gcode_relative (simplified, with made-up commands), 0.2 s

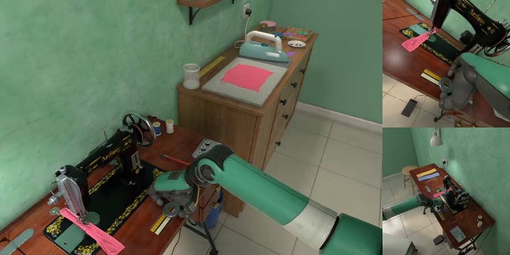R 541 406 772, 0 0 -100, 70 71 0, 34, tips 23 20 140, 23 96 142, 8 54 93. Camera 72 460 1437, 77 -19 -61, -24 -97 0

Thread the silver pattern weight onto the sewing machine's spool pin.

G91 G1 X-0.2 Y-0.1 Z-5.8 A0.0 B0.0 C0.0 S34.2
